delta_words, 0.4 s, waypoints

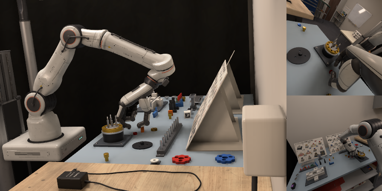R -75 398 1361, -6 100 0, -99 -6 -14, 9, tips 24 45 155, 25 89 157, 9 61 105, -14 57 94, -30 56 85. Base. Camera 424, -2 19 98, 100 9 0

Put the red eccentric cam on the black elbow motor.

R right 1 down 24 near 1 tipright 1 close 1t500500500i500500500m500500500r500500500l500501500 B500500500
